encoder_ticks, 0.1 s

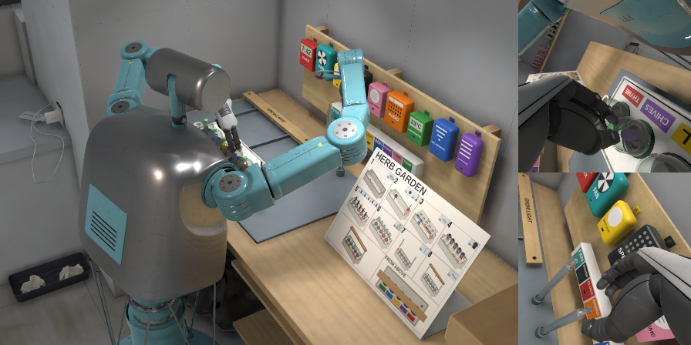R joints 124 26 -86 71 92 -71 17, 662 -108 258, 0 0 -100, 86 50 0, 45, tips 15 17 125, 23 77 125, 6 77 125. L joints 120 54 -92 133 118 -50 -42, 373 77 152, 21 -16 -96, 37 93 -8, 2, tips 16 -39 124, 25 -60 126, 6 -53 125. Torso joints 172. Base. Camera -689 -1196 1193, 56 61 -57, 74 -67 1
3464,2347,1066,2854,3097,1235,2241,45,15,17,125,23,77,125,6,77,125,3417,2663,1006,3564,3387,1479,1572,2,16,-39,124,25,-60,126,6,-53,125,172,0,0,2048

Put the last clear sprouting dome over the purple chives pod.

3464,2347,1066,2853,3097,1235,2241,45,15,17,125,23,77,125,6,77,125,3407,2658,1012,3536,3421,1459,1552,0,17,-48,122,23,-51,123,7,-53,125,172,0,0,2048
